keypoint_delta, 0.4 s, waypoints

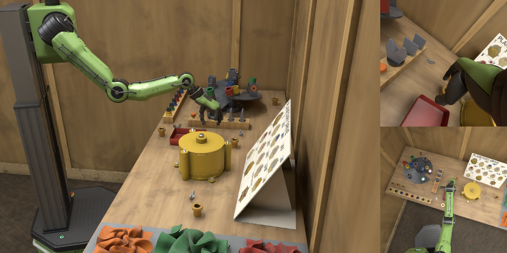R 76 691 1464, -1 100 -1, 99 1 -17, 31, tips 15 15 125, 15 79 125, 6 43 74, -10 40 66. Base. Camera 782, -1 44 90, 100 2 0

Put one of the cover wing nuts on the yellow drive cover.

R500503507506500500497500502t500500500m500500500r500500499 B500500500
